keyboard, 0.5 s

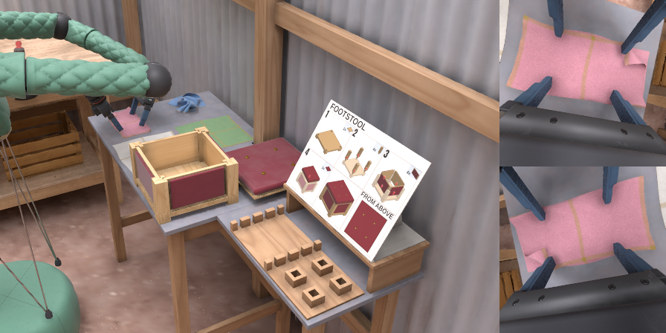R -556 1086 2080, 37 90 21, 49 0 -87, 110. L -473 1087 2126, -37 91 -21, -49 0 87, 110. Base. Camera 1103, 0 53 85, 100 -1 0

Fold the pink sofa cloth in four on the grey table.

R> a7 r1 s4 L> r1 w1
